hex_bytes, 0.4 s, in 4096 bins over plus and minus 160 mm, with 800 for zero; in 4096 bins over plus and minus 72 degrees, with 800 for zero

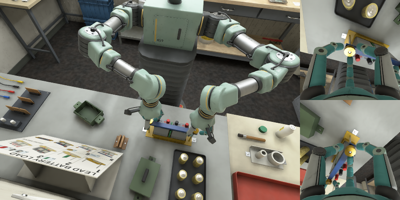R 12 643 338, 0 100 0, 22 0 98, 37, tips 0 -27 146, 23 13 146, -23 13 147. L 211 643 295, 0 100 0, -78 0 -62, 38, tips 0 27 146, 24 -13 146, -23 -13 146. Base. Camera 776, 2 82 57, 100 -2 0

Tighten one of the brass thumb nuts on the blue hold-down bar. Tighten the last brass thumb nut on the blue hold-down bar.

7FB80680180080128ABD28008008008008008008008008007FF8018057FB7FE28CBA4800800800800800800800800800800800800
